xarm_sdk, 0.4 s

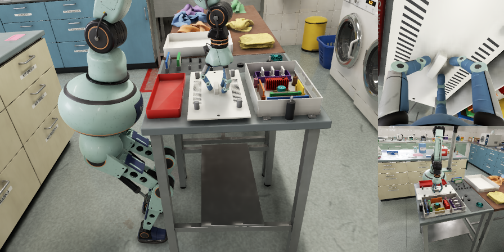R 362 -117 32, -2 -1 -100, 100 -5 -2, 43, tips 0 -32 147, 24 14 146, -24 14 146. Base. Camera 276 -1119 513, -3 84 -54, 100 -1 -7
arm.set_servo_cartesian([362.0, -117.5, 32.3, -178.7, 0.4, 87.2])
arm.set_gripper_position(255)
arm.move_thumb(0.0, -31.9, 146.6)
arm.move_index(24.0, 14.1, 146.1)
arm.move_middle(-24.1, 14.5, 146.5)
base.move(0.0, 0.0, 0.0)

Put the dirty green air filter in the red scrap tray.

arm.set_servo_cartesian([362.0, -117.5, 38.3, -178.7, 0.4, 87.2])
arm.set_gripper_position(248)
arm.move_thumb(0.0, -29.4, 146.7)
arm.move_index(23.8, 13.8, 146.0)
arm.move_middle(-24.5, 14.6, 146.2)
base.move(0.1, 0.0, 0.0)
